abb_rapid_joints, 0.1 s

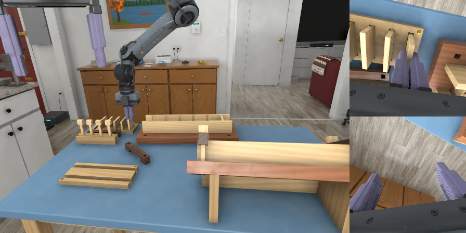R joints 124 -7 -122 116 -44 15 -149, 317 46 1227, 0 0 -100, 0 100 0, 94. L joints -33 50 -99 94 52 -35 25, -233 272 897, 1 -1 -100, 59 81 0, 7. Torso joints 766. Base. Camera 680 42 1263, -83 41 -37, 46 89 -5
T_ROB_R: MoveAbsJ [123.5,-7.4,-121.9,116.5,-44.1,15.5,-149.5], vmax, fine, tool0;
T_ROB_R: g_MoveTo 94.0;
T_ROB_L: MoveAbsJ [-33.2,50.0,-99.3,94.2,52.4,-34.5,25.3], vmax, fine, tool0;
T_ROB_L: g_MoveTo 6.9;
Set_torso [765.7];
Set_base [0.0,0.0,0.0];

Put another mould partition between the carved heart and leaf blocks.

T_ROB_R: MoveAbsJ [123.6,-7.3,-121.8,116.5,-44.1,15.6,-149.5], vmax, fine, tool0;
T_ROB_L: MoveAbsJ [-33.4,55.2,-102.1,102.5,57.5,-35.2,21.0], vmax, fine, tool0;
T_ROB_L: g_MoveTo 0.0;
Set_torso [764.8];
Set_base [-0.1,0.0,0.0];
